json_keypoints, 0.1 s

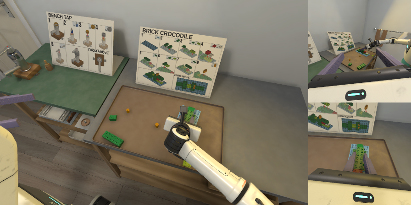R 619 -135 57, 77 3 -64, 4 -100 0, 30. L 288 335 264, 66 -75 -7, -71 -65 28, 128. Base. Camera 206 -178 692, 54 27 -80, 44 -90 -1
{"right": {"points": [526.5, -138.3, 133.3, 617.8, -109.6, 56.7, 619.7, -159.8, 56.7]}, "left": {"points": [208.9, 425.6, 272.7, 235.2, 287.7, 285.5, 340.1, 383.2, 243.3]}, "base": [0.0, 0.0, 0.000]}

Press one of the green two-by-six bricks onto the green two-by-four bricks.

{"right": {"points": [528.0, -138.1, 114.1, 618.5, -124.6, 35.8, 619.3, -144.8, 35.8]}, "left": {"points": [209.5, 425.6, 272.7, 235.8, 287.7, 285.5, 340.7, 383.2, 243.2]}, "base": [-0.1, 0.0, 0.000]}
